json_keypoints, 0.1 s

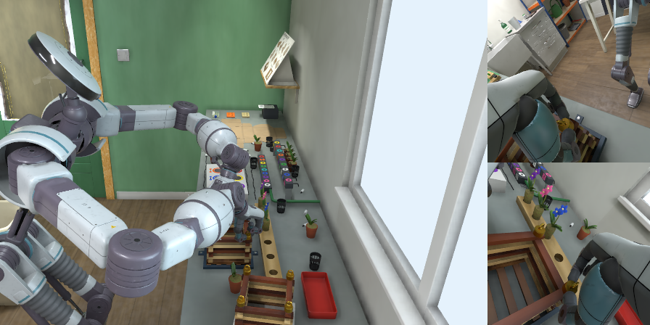R 700 -70 117, -1 0 -100, 79 62 -1, 7, tips 24 38 133, 27 77 136, 9 56 79. L 568 61 116, 1 -1 -100, 59 80 0, 8, tips 25 -38 133, 26 -77 135, 9 -56 78. Base. Camera 602 -1278 976, 5 91 -42, 100 -4 3
{"right": {"points": [701.5, -69.7, 237.5, 689.2, -78.3, 117.6, 710.9, -61.4, 117.4], "thumb": [23.8, 38.3, 132.9], "index": [26.9, 76.5, 135.6], "middle": [8.9, 55.7, 78.7]}, "left": {"points": [567.3, 61.5, 235.6, 576.3, 71.8, 115.6, 559.9, 49.5, 115.7], "thumb": [25.3, -38.1, 133.1], "index": [26.4, -76.5, 134.9], "middle": [8.8, -55.9, 78.4]}, "base": [0.0, 0.0, 0.000]}

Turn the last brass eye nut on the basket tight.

{"right": {"points": [699.5, -70.2, 237.5, 689.9, -73.4, 117.5, 709.0, -67.4, 117.5], "thumb": [25.8, 46.3, 129.9], "index": [27.9, 68.5, 131.5], "middle": [8.9, 56.2, 79.0]}, "left": {"points": [566.9, 58.9, 236.6, 575.5, 63.8, 116.6, 558.2, 53.8, 116.6], "thumb": [25.8, -49.2, 128.0], "index": [28.4, -66.6, 129.9], "middle": [8.8, -56.4, 78.8]}, "base": [-0.1, 0.1, 0.000]}
